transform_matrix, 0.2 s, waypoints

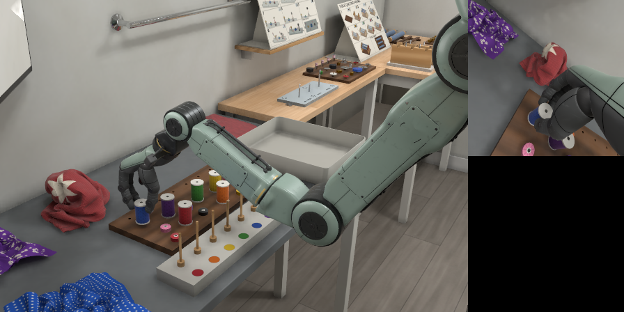R 637 355 76, 1 0 -100, 89 46 1, 26, tips 20 32 149, 31 77 150, 8 77 149, -13 48 74. Base. Camera -435 684 701, 80 -43 -41, -47 -88 1
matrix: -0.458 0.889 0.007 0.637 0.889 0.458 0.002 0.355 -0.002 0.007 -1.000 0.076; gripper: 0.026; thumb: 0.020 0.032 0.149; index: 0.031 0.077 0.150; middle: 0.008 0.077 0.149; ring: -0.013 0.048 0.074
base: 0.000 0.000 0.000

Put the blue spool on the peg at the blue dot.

matrix: -0.458 0.889 0.005 0.625 0.889 0.458 0.001 0.331 -0.002 0.005 -1.000 0.104; gripper: 0.011; thumb: 0.020 0.045 0.146; index: 0.030 0.070 0.148; middle: 0.008 0.071 0.147; ring: -0.013 0.049 0.072
